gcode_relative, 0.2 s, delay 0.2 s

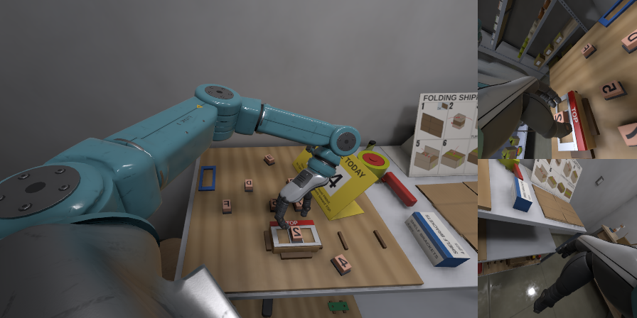R 488 -316 83, 0 0 -100, 100 0 0, 96, tips 15 -12 123, 21 106 124, 4 106 125. L 414 202 95, -7 -23 -97, 96 -26 0, 47, tips 15 -16 124, 21 -78 125, 4 -78 125. Base. Head 49 41. Camera 109 64 554, 49 58 -65, 76 -65 0

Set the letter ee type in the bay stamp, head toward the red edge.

T2 G91 G1 X12.8 Y16.5 Z1.6 A0.9 B0.4 C19.0 S47.2
